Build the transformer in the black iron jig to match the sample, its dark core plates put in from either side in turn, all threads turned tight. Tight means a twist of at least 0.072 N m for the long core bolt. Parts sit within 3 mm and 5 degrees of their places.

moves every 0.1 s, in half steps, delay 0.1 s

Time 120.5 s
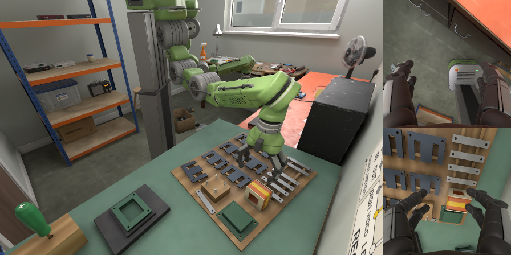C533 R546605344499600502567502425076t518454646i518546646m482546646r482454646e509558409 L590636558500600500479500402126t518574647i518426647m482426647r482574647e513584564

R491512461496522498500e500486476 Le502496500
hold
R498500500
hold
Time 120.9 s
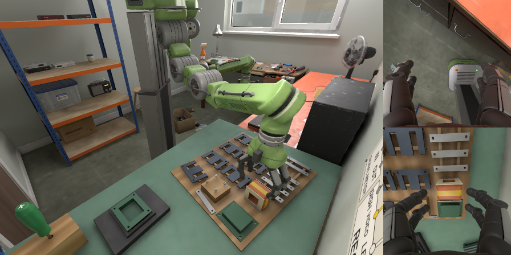C533 R544607338500600501559501419076t518454646i518546646m482546646r482454646e509556405 L590636558500600500479500402126t518574647i518426647m482426647r482574647e513584564

hold
hold
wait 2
L498500504
hold
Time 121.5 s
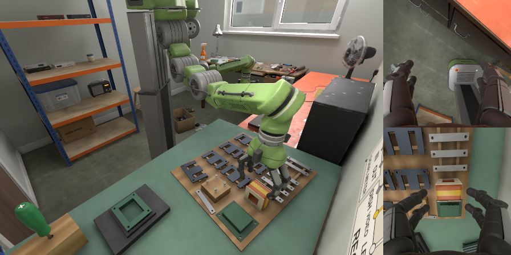C533 R545607338500600500559500419076t518454646i518546646m482546646r482454646e509557406 L590636558500600500479500402126t518574647i518426647m482426647r482574647e513584564

hold
L498498502
hold
R498496504
R498498504
R502518502
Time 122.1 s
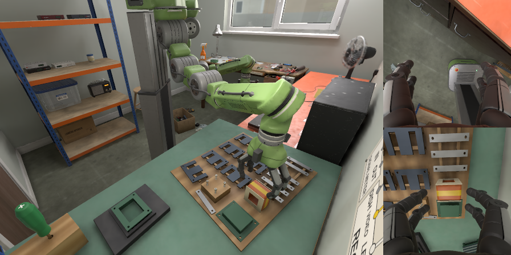C533 R545607338500600500559500419076t518454646i518546646m482546646r482454646e509557406 L590636558500600500479500402126t518574647i518426647m482426647r482574647e513584564

R508544501
R506548501
R502536500
R498520502
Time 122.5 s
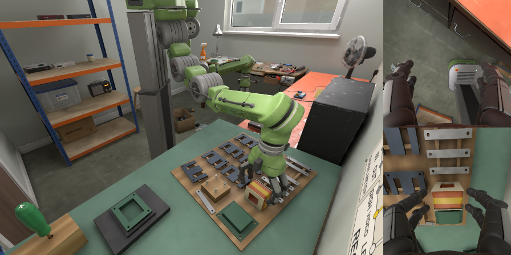C533 R546615338500600500559501419076t518454646i518546646m482546646r482454646e509559406 L590636558500600500479500402126t518574647i518426647m482426647r482574647e513584564

R498506504
hold
hold
hold
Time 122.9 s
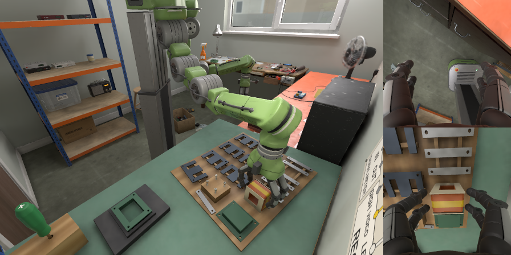C533 R546617338500600500559500419076t518454646i518546646m482546646r482454646e509561406 L590636559500600500479500402126t518574647i518426647m482426647r482574647e513584564

hold
Rt500505500i500495500m500495500r500505500
Rt500510500i500490500m500490500r500510500
Rt500512500i500488500m500488500r500512500
Rt500505500
Rt500511498i500482497m500481497r500518497
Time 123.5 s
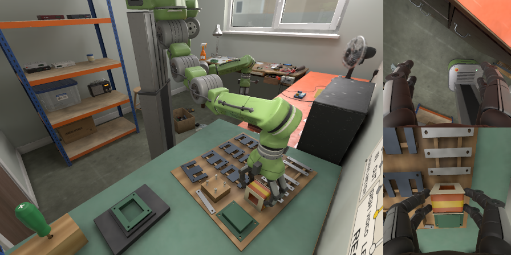C533 R546617338500600500559500419059t518463646i518538647m482538647r482463646e509561406 L590636558500600500479500402126t518574647i518426647m482426647r482574647e513584564

Rt500520495i500470492m500469492r500529492
Rt500523494i500466490m500466490r500532490
Ri500467490m500467490
R498486502
R496462502
R482436500
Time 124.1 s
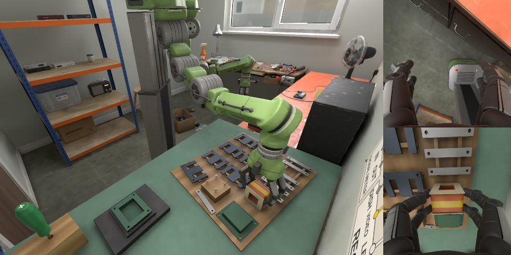C533 R546616338500600500559500419056t518464646i518536646m482536646r482464646e509560406 L590636558500600500479500402126t518574647i518426647m482426647r482574647e513584564

R450420497500498500500
R416428494500494500500
R388456492500494500500
R372484490500494500500
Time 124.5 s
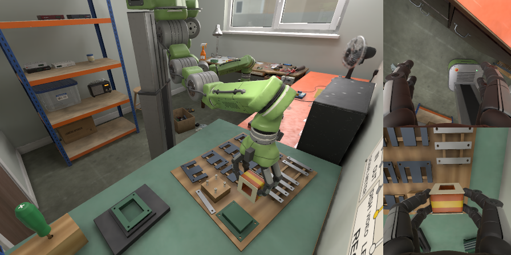C533 R536603337500600500561499421056t518464646i518536646m482536646r482464646e504557406 L590636558500600500479500402126t518574647i518426647m482426647r482574647e513584564

R367494488502494502500
R367496488502494502500
R366496490500494502500
R366494490500494502500
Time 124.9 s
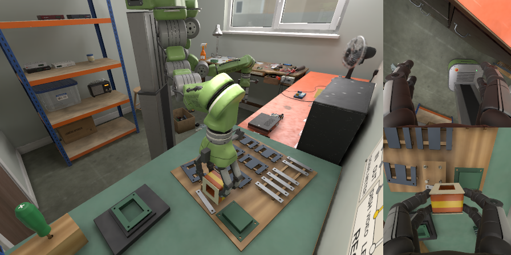C533 R509602334501600500564500423056t518464646i518536646m482536646r482464646e491559407 L590636558500600500479500402126t518574647i518426647m482426647r482574647e513584564

R366494490500494502500e442488493
R367494488500492500500e443486491
R368496490500492500500e443486487
R370496490500494502500e443486485
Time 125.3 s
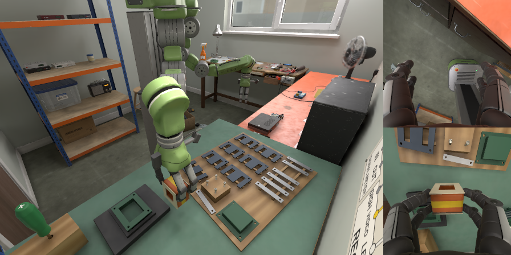C533 R481602331500600500568500427056t518464646i518536646m482536646r482464646e478558406 L590636558500600500479500402126t518574647i518426647m482426647r482574647e513583564

R376496491500496502500e445484483
R394500492500496502500e453484488
R432514496
R468522499498498500500
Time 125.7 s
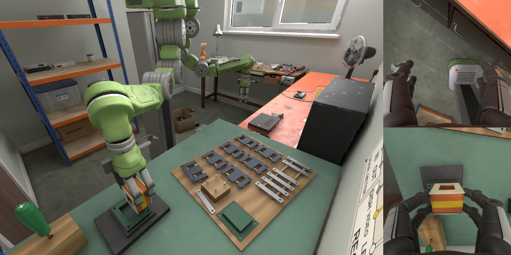C533 R454602329500600501571500430056t518464646i518536646m482536646r482464646e466555404 L589636558500600500479500402126t518574647i518426647m482426647r482574647e513583564

R490514503
hold
hold
hold
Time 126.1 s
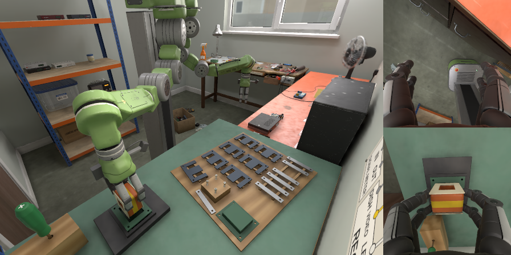C533 R450606328500600500572500430056t518464646i518536646m482536646r482464646e464557404 L590636558500600500479500402126t518574647i518426647m482426647r482574647e513583564

hold
R498504500
R496512496
R498508498
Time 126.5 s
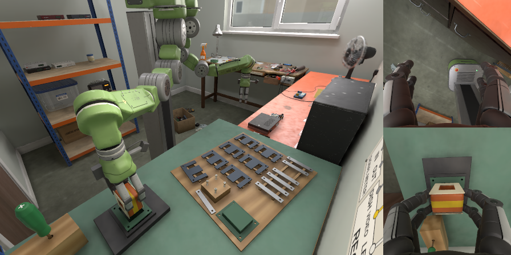C533 R450607328500600500572500430056t518464646i518536646m482536646r482464646e464557403 L590636558500600500479500402126t518574647i518426647m482426647r482574647e513583564

hold
hold
R498494504
hold
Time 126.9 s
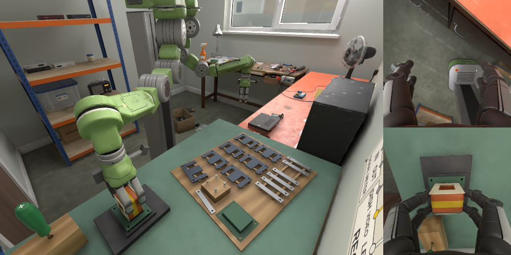C533 R450608328500600500572500430056t518464646i518536646m482536646r482464646e464557403 L590636558500600500479500402126t518574647i518426647m482426647r482574647e513583564

hold
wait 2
R498494504500498500500
hold
R498494504500500500500
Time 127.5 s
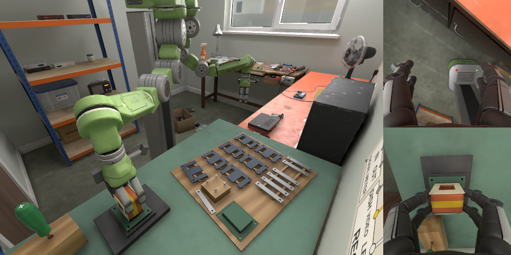C533 R450608328500600500572500431056t518464646i518536646m482536646r482464646e464557403 L590636558500600500479500402126t518574647i518426647m482426647r482574647e513583564

hold
R500498502
R500502502
R500506502
R500508504
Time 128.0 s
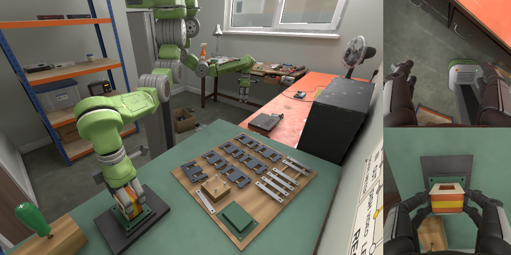C533 R450610328500600500572500431056t518464646i518536646m482536646r482464646e464558403 L590636558500600500479500402126t518574647i518426647m482426647r482574647e513583564

R500510504
R500512504
R498508502
hold
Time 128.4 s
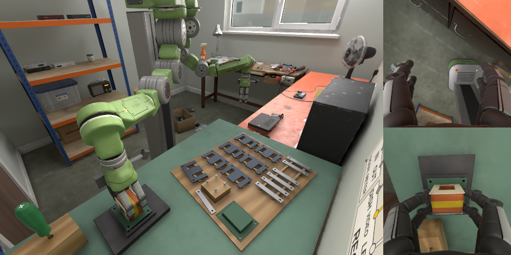C533 R450613328500600500572500431056t518464646i518536646m482536646r482464646e464559403 L590636558500600500479500402126t518574647i518426647m482426647r482574647e513583564

hold
hold
R500498504500502500500t500511498i500483497m500483497r500516497
Rt500499500i500499500m500499500r500501500
Ri500501500m500501500r500499500
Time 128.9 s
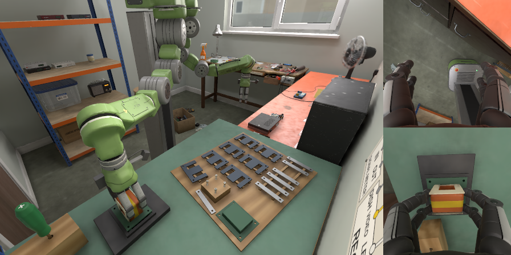C533 R450613328500600500571500430057t518464646i518536646m482536646r482464646e464559403 L590636558500600500479500402126t518574647i518426647m482426647r482574647e513583564

Rt500499500i500501500m500501500r500499500
Rt500499500i500502500m500501500r500499500
Rt500498500i500502500m500502500r500498500
Rt500492500i500508500m500508500r500491500
Rt500487500i500513500m500513500r500487500
Rt500484500i500516500m500517500r500483500
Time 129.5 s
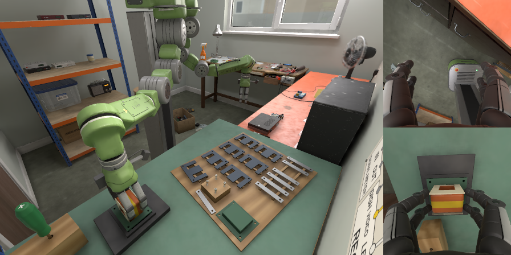C533 R450613328500600500571500430076t518454646i518546647m482546647r482454647e464559403 L590636558500600500479500402126t518574647i518426647m482426647r482574647e513583564

Rt500486500i500514500m500514500r500486500
Ri500509500r500491500
hold
hold
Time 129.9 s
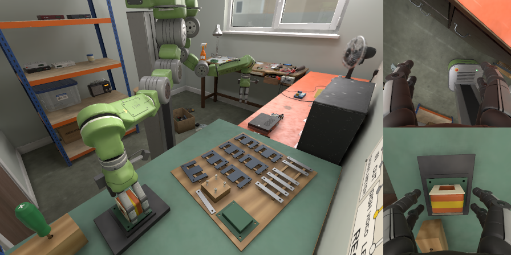C533 R450613328500600500571500430102t518441646i518559647m482559647r482441647e464559403 L590636558500600500479500402126t518574647i518426647m482426647r482574647e513583564

Rm500501500
hold
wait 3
R500484504
R503462508
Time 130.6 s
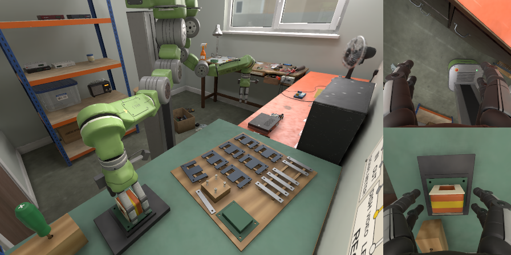C533 R450613328500600500571500430103t518440646i518559647m482560647r482441647e464559403 L590636558500600500479500402126t518574647i518426647m482426647r482574647e513583564

R526460524
R560482552500502500500
R584502574500506500500
R593508583502506500500
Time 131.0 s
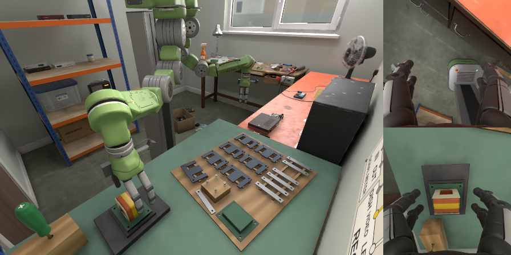C533 R456607333500600500571500430103t518440646i518560647m482560647r482441647e467561408 L589636558500600500479500402126t518574647i518426647m482426647r482574647e513583564

R597510583502506500500
R597512583502506498500
R595512583502506498500
R595512583
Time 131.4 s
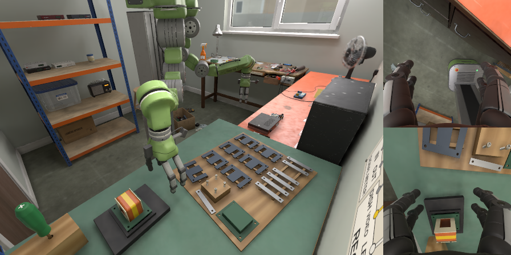C533 R477609350500600499568499426103t518440646i518560647m482560647r482441647e476570425 L590636559500600500479500402126t518574647i518426647m482426647r482574647e513583564

R597512583504504500500
R597512583504506498500
R597512583502506498500
R595512583502506498500
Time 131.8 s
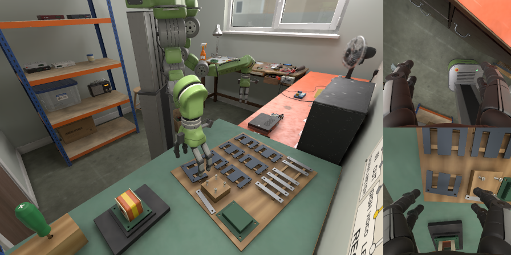C533 R501612369500600499564500424103t518440646i518560647m482560647r482441647e483576442 L590636558500600500479500402126t518574647i518426647m482426647r482574647e513583564

R595512583502506500500
R595512583502506500500
R595510581502504498500
R589510578502504498500
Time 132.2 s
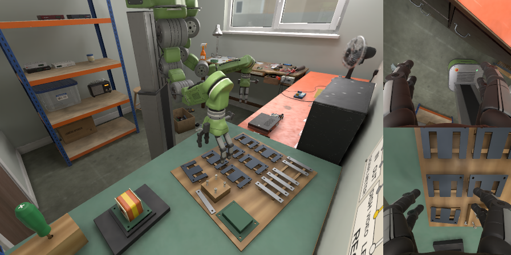C533 R519614385499600499561500421103t518440646i518560647m482560647r482441647e486579449 L590636559500600500479500402126t518574647i518426647m482426647r482574647e513583564

R572516565502504498500
R546524542502504498500
R524522522
R509512509500500498500
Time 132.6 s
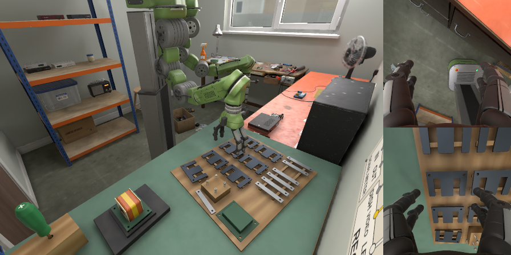C533 R535617398499600500559500419103t518440646i518560647m482560647r482441647e489583453 L590636559500600500479500402126t518574647i518426647m482426647r482574647e513583564

R500502502
hold
hold
Rt500502500i500499500m500499500r500502500
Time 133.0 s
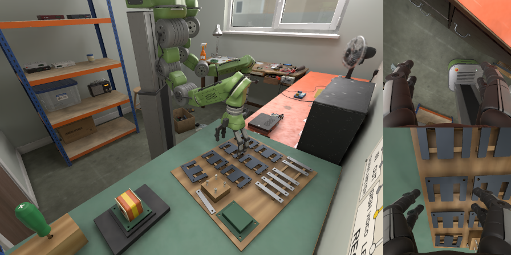C533 R536619399500600500559500419103t518440646i518560647m482560647r482441647e489584453 L590636559500600500479500402126t518574647i518426647m482426647r482574647e513583564

Rt500507501i500492501m500492501r500509501
Rt500502500i500499500m500499500r500502500
Rt500504501i500495501m500495501r500505501
R498508502t500498499i500502499m500502499r500497499
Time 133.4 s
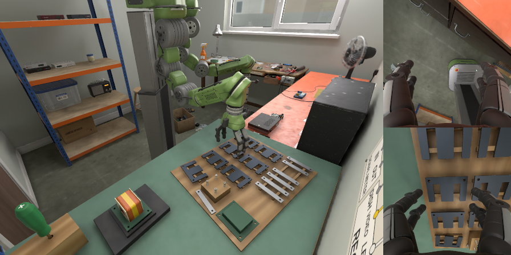C533 R536619399500600500559500419096t518444647i518556647m482556647r482445647e489584453 L590636559500600500479500402126t518574647i518426647m482426647r482574647e513583564

R496524504500498498500
R498530504e493516505
R498526502e496508504
R495516506500500500500t500500501e496504504
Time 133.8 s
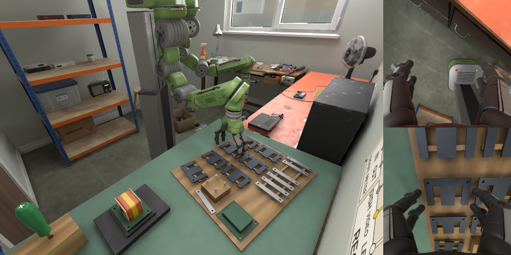C533 R536624399500600500560500420098t518443646i518557647m482557647r482443646e488587454 L590636559500600500479500402126t518574647i518426647m482426647r482574647e513583564

R491506509e491500507
R491498511e491496507
Re495496506
R498502502
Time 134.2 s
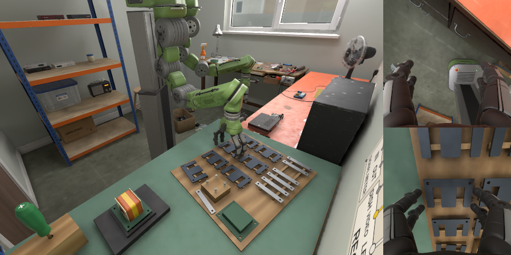C533 R535625400500600500560500420099t518443647i518558646m482558646r482443646e487587456 L590636559500600500479500402126t518574647i518426647m482426647r482574647e513583564

R500508498
R500510498
hold
hold
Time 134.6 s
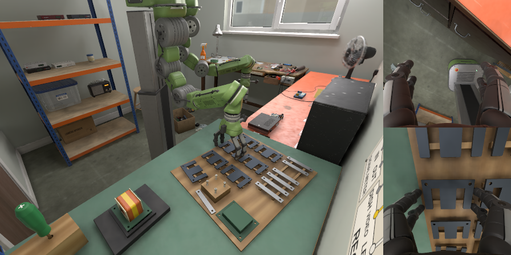C533 R535627400500600500560500420099t518443647i518558646m482558646r482443646e486588456 L590636559500600500479500402126t518574647i518426647m482426647r482574647e513582564

hold
Rt500503499i500496500m500496500r500504500
R500498500t500505499i500494500m500494500r500506500
Rt500504500i500499500m500494500
Rt500499500i500498500m500499500r500502500
Rt500502501i500492501m500493501r500507501
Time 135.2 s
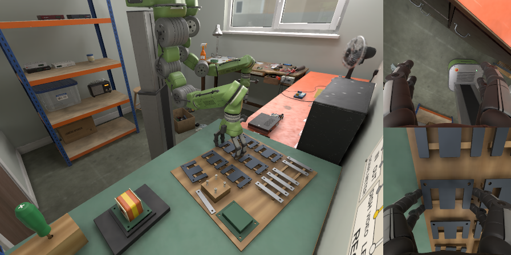C533 R535627400500600500560500420093t518445647i518554646m482554646r482446646e487588456 L590636559500600500479500402126t518574647i518426647m482426647r482574647e513582564

Rt500507501i500486501m500488501r500513501
Rt500508501i500485501m500486501r500515501
hold
R498494502
R496474500
R487454493
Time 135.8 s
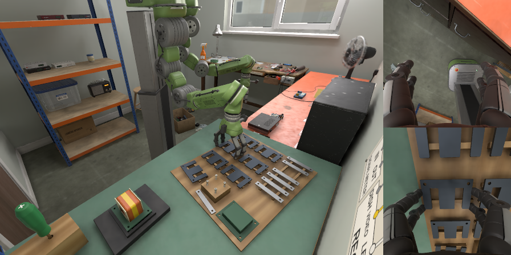C533 R535626400500600500560500420091t518446647i518553647m482553647r482446646e487587455 L590636559500600500479500402126t518574647i518426647m482426647r482574647e513582564

R457458466500498500500
R425472441500496500500
R408484425500494500500
R403492421500494500500
